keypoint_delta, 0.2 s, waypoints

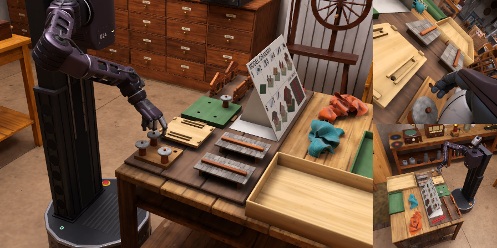R -90 692 1175, 0 100 0, 88 0 -47, 58, tips 13 4 105, 20 75 105, 5 75 105, -8 34 55, -18 33 50. Base. Camera 778, 1 49 87, 100 -3 0

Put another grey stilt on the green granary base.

R500509500510500494488500506t500508500i500491500m500492500r500500500l500500500 B500500500
